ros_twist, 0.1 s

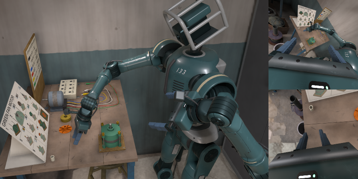R 597 -76 109, 41 3 -91, -4 -100 -5, 40. L 346 343 505, 39 -81 -43, -72 -56 40, 110. Base. Camera 653 940 973, -29 -81 -51, -94 34 0

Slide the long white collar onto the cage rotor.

right_twist: {linear: {x: 0.220, y: -0.007, z: -0.043}, angular: {x: -0.10, y: -0.44, z: 0.38}}
right_gripper: {position: 0.040}
left_twist: {linear: {x: 0.000, y: 0.000, z: 0.000}, angular: {x: 0.00, y: 0.00, z: 0.00}}
left_gripper: {position: 0.110}
cmd_vel: {linear: {x: 0.000, y: 0.000}, angular: {z: 0.00}}
